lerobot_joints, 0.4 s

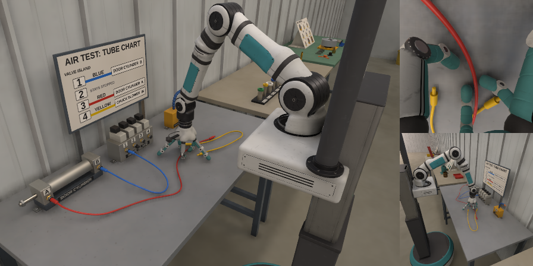R joints 11 55 104 0 21 54, 548 -97 2, 0 0 -100, 41 -91 0, 39, tips 0 -27 133, 113 -37 129, 16 23 133, -16 23 132, -113 -37 129. Torso joints 837. Base. Camera -104 882 771, 44 -75 -49, -85 -52 3
{"j1.pos": 11.3, "j2.pos": 54.7, "j3.pos": 103.7, "j4.pos": -0.2, "j5.pos": 21.5, "j6.pos": 54.4, "grip.pos": 25, "thumb_x.pos": 0.0, "thumb_y.pos": -27.5, "thumb_z.pos": 133.0, "index_x.pos": 113.0, "index_y.pos": -36.9, "index_z.pos": 128.8, "middle_x.pos": 16.0, "middle_y.pos": 22.7, "middle_z.pos": 132.9, "ring_x.pos": -16.2, "ring_y.pos": 22.8, "ring_z.pos": 132.5, "little_x.pos": -112.8, "little_y.pos": -37.0, "little_z.pos": 129.1, "t1.pos": 837.0, "forward.pos": 0.0, "left.pos": 0.0, "turn_left.pos": 0.0}

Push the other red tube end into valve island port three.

{"j1.pos": 11.2, "j2.pos": 55.2, "j3.pos": 103.3, "j4.pos": -0.2, "j5.pos": 21.5, "j6.pos": 55.1, "grip.pos": 18, "thumb_x.pos": 0.0, "thumb_y.pos": -21.5, "thumb_z.pos": 133.0, "index_x.pos": 113.1, "index_y.pos": -37.0, "index_z.pos": 128.8, "middle_x.pos": 13.0, "middle_y.pos": 17.7, "middle_z.pos": 132.9, "ring_x.pos": -13.2, "ring_y.pos": 18.8, "ring_z.pos": 132.5, "little_x.pos": -112.7, "little_y.pos": -36.2, "little_z.pos": 130.0, "t1.pos": 837.0, "forward.pos": 0.0, "left.pos": -0.1, "turn_left.pos": 0.0}
